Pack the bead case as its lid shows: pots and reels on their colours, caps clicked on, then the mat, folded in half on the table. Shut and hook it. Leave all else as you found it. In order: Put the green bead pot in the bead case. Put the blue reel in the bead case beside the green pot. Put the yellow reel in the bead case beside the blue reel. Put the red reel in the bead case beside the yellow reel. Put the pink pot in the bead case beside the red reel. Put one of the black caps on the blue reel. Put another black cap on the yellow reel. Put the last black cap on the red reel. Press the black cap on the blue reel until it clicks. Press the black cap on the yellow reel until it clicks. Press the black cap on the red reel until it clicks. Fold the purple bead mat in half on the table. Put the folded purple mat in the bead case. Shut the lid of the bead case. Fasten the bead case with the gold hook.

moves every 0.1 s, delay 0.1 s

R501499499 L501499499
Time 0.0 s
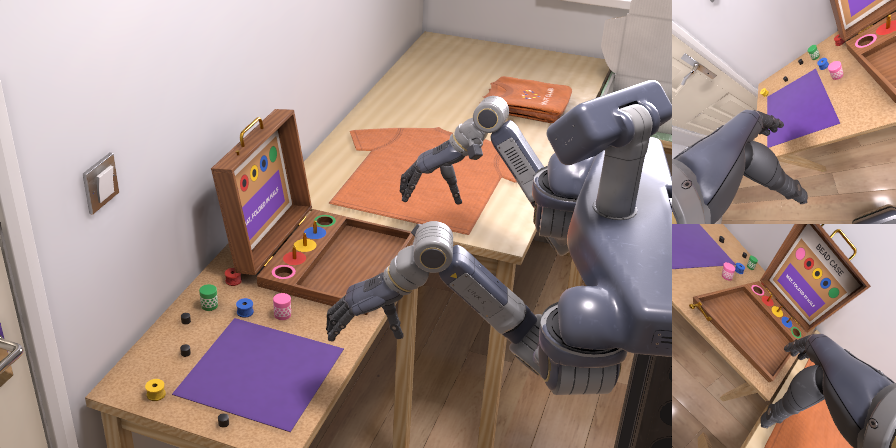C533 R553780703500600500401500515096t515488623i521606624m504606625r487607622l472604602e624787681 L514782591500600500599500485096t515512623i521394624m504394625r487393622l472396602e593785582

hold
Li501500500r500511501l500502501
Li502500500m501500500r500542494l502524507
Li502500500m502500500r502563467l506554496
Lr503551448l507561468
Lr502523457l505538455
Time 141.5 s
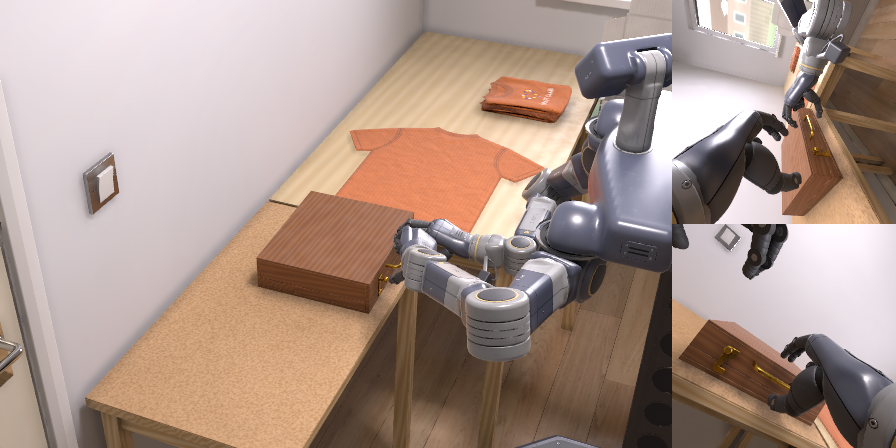C533 R543796678429564530441423526063t515512624i523589624m506590624r490541565l478539560e624792729 L533778637457574552453531417060t515491624i524416625m506416625r490460566l479461560e560721520

R522457514i501493501m500492501 Le499500501
R519460515
R515469511
R510480507i500499500
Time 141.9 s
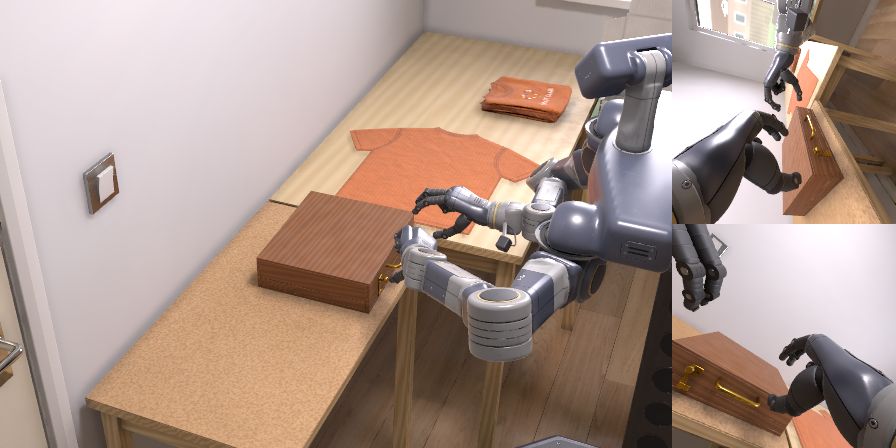C533 R551779683430564530441423526055t515512624i524583625m506582625r490541566l478539560e627788733 L533778637457574552453531417060t515491624i524416625m506416625r490460566l479461560e560721520

R505490503
hold
hold
hold
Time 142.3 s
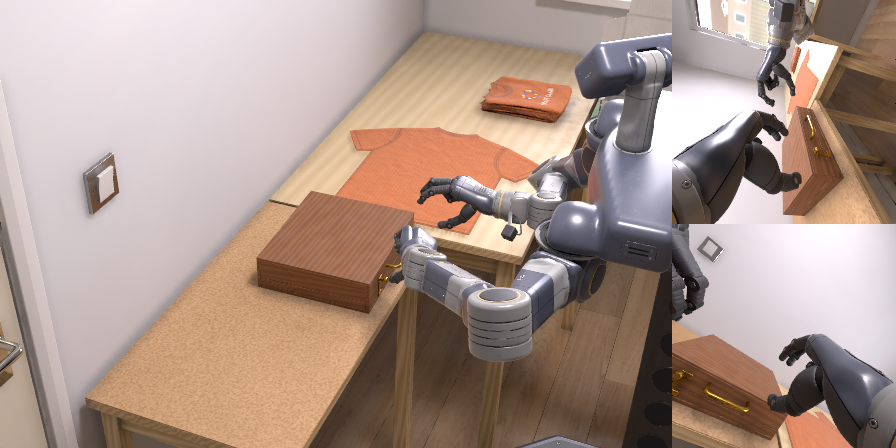C533 R552777684430564530441423526055t515512624i524582625m506582625r490541566l478539560e627787734 L533778637457574552453531417060t515491624i524416625m506416625r490460566l479461560e560721520

hold
hold
hold
hold
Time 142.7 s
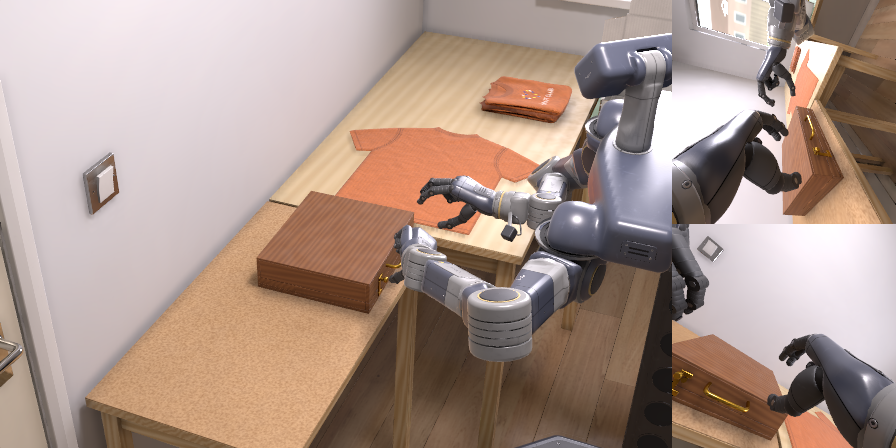C533 R552777684430564530441423526055t515512624i524582625m506582625r490541566l478539560e627787734 L533778637457574552453531417060t515491624i524416625m506416625r490460566l479461560e560721520

hold
hold
hold
hold
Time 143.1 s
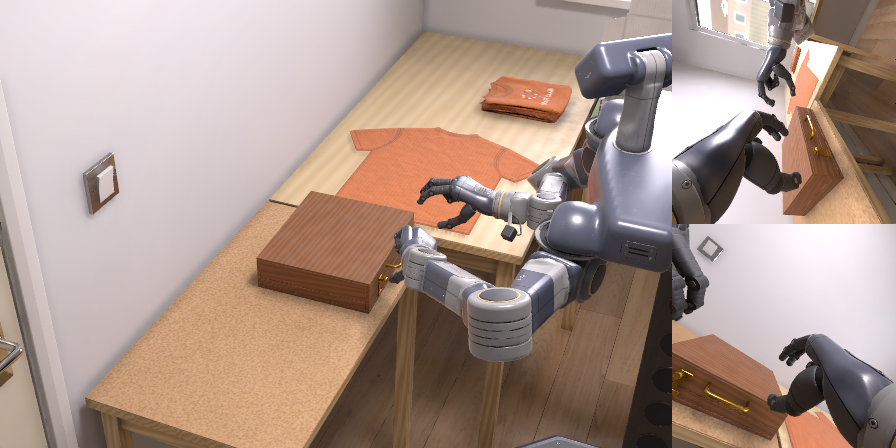C533 R552777684430564530441423526055t515512624i524582625m506582625r490541566l478539560e627787734 L533778637457574552453531417060t515491624i524416625m506416625r490460566l479461560e560721520

done
